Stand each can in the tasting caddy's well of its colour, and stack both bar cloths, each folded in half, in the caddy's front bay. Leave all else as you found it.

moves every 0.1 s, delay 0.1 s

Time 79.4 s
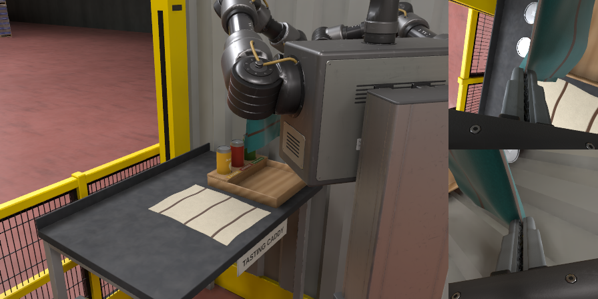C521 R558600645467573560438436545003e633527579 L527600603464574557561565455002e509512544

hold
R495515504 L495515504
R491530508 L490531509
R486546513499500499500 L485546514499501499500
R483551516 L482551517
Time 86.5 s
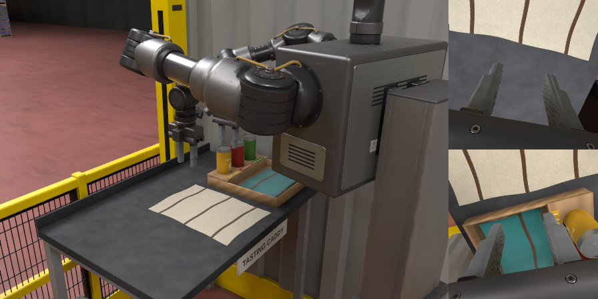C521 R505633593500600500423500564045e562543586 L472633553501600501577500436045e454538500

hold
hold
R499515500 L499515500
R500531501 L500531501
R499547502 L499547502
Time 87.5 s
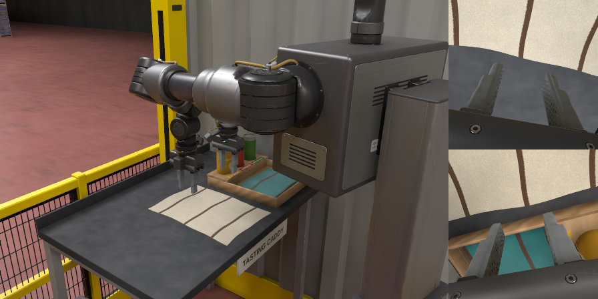C521 R504659593500600499423501564045e558561581 L471659554501600500577500436045e457557503

R499553501 L499552501
R499548501 L499547501
R499538500 L500537500
R500526500 L500526499
R500513500 L500513500501500501500
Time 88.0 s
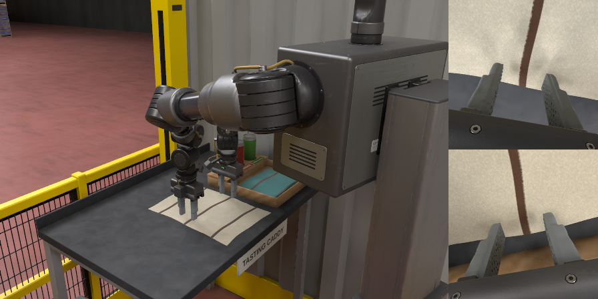C521 R504683594501600500423501564045e551582567 L470683554501600499576499436045e466575506

hold
R500503500 L500503500
hold
hold
R500503500500501500490 L500503500500500500490
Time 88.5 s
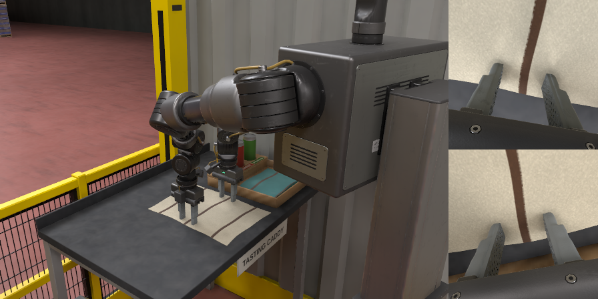C521 R504686594500600500423500564045e550586563 L470686554500600500576500435045e467578506

R500503500500501500490 L500503500500500500490
R500503500500500500490 L500503500500500500490
R500503500499500500490 L500503500500500500490
R500503500499500500490 L499503501500500500490
R499503500500500500490 L499503501500500500490
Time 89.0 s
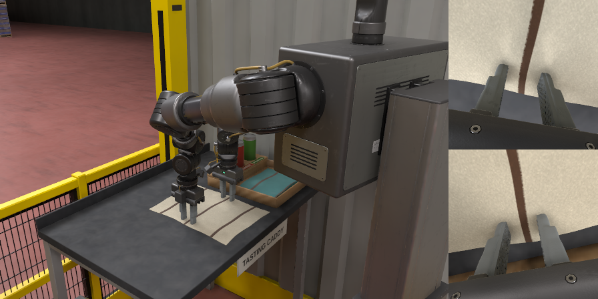C521 R504686594500600500424500565026e550586563 L471686554500600500576500435028e467578506

R500503500500500500490 L499503501500500500490
R500502500500500500490 L499503500500500500490
R500501500499500500492 L500502500500500499491
R500500500499500500494 L500501500500500499492
L499500500500500500495
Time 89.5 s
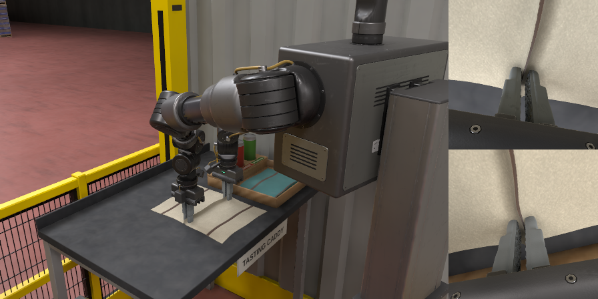C521 R503686594500600500423500564003e550586563 L470686554500600500576500435007e467578506

R500500500500500500495
hold
hold
hold
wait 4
R500501501
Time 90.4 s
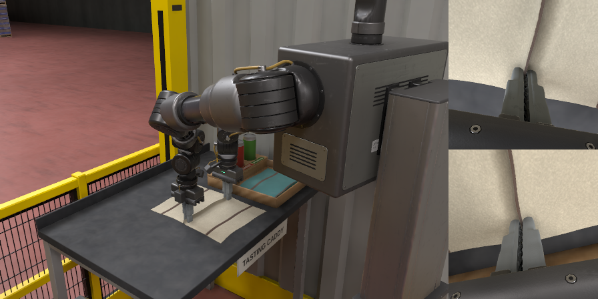C521 R503686594500600500424500564002e550585564 L470686554500600500576500435002e467578506

hold
hold
hold
R501490500 L500490500
R501478500 L500478500
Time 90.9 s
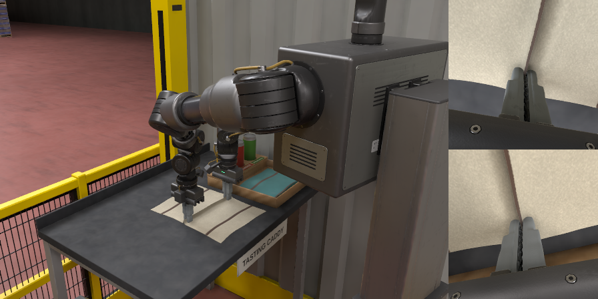C521 R503686594500600500424500564002e550586563 L470686554500600500576500435002e467578506

R500463501 L500463501e485469498
R500454500 L501455500e485463499
R500447500 L500448499
R501445499 L500446499
R501444499 L499444499
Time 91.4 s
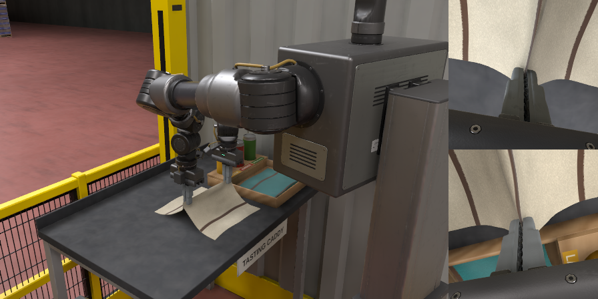C521 R503666594500600500424499564002e555570577 L470666554500600501576501435002e460564505

R501444499 L500445500
R501445500 L500445500
R500445500 L500445500e496460495
R500446500 L500446499e497461494
R500448499 L501449499e499464494
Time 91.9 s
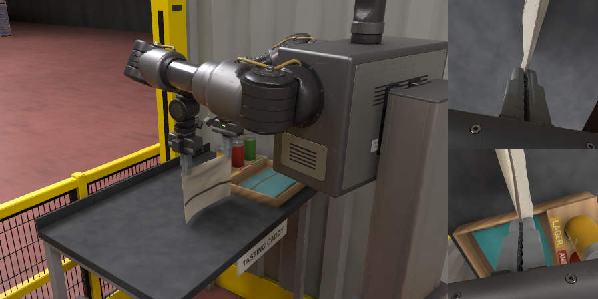C521 R503639594500600500423500564002e560550584 L470639555500600501576501435002e455545501

R500456499e503464498 L501457499e500471495
R500466500e501468496 L500466500
R500480500e500478496 L499480500
hold
hold
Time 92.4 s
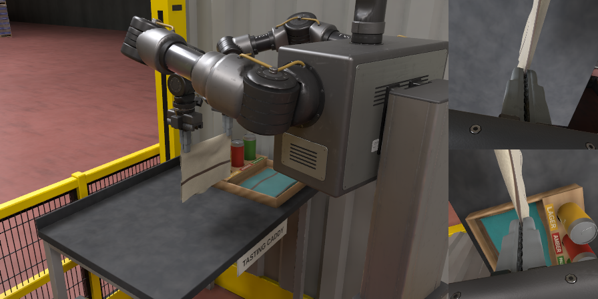C521 R503622594500600500424500564002e561535584 L470622554500600500576500435002e455532499

hold
hold
L501500500
hold
L501500500
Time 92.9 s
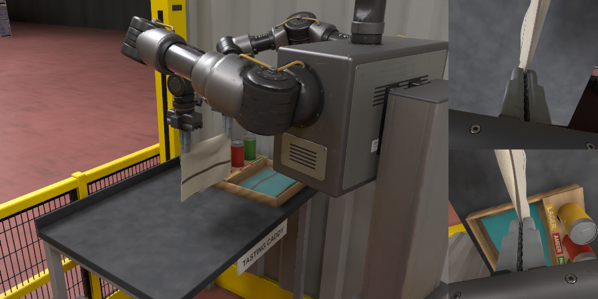C521 R503623594500600500423500564002e561534584 L470623554500600500576500435002e455532499

L501500500
hold
hold
hold
hold
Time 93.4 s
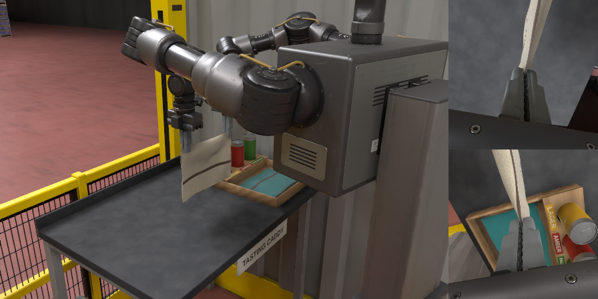C521 R503623594500600500423500564002e561534584 L470623554500600500576500435002e455532499

hold
hold
hold
hold
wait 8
B497500493
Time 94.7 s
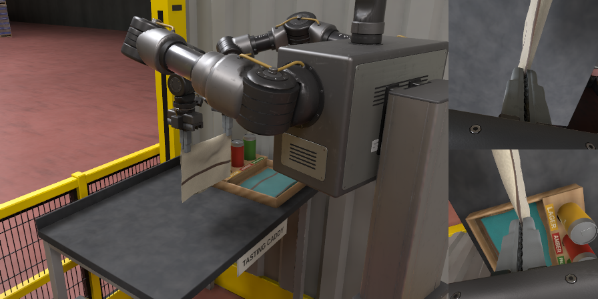C521 R503623594500600500423500564002e561534584 L470623554500600500576500435002e455532499

B489500478
R502499500 L502499500 B479501459
R506498500 L505497500 B472501445
B469502440
L505498499 B470502442
